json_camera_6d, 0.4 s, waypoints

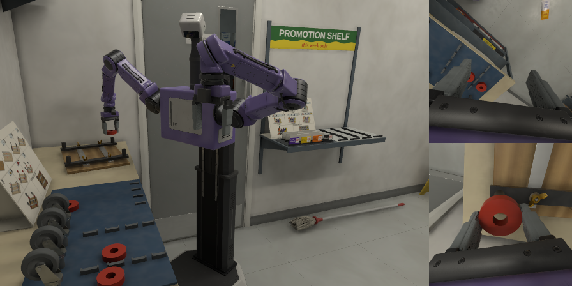R -636 -72 1831, -2 96 27, -71 17 -68, 65. L -8 -44 859, -2 96 27, 79 18 -58, 94. Base. Camera 550, 2 -96 -27
{"right": {"position": [-0.636, -0.072, 1.831], "rotation": [0.701, 0.204, -0.683, -0.713, 0.174, -0.679], "gripper": 0.065}, "left": {"position": [-0.008, -0.044, 0.859], "rotation": [0.609, -0.207, 0.766, 0.793, 0.179, -0.582], "gripper": 0.094}, "base": [0.000, 0.000, 0.000]}

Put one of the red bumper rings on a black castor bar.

{"right": {"position": [-0.627, -0.049, 1.826], "rotation": [0.701, 0.202, -0.683, -0.713, 0.174, -0.680], "gripper": 0.055}, "left": {"position": [-0.008, -0.044, 0.859], "rotation": [0.609, -0.205, 0.766, 0.793, 0.180, -0.582], "gripper": 0.094}, "base": [0.000, 0.000, 0.000]}
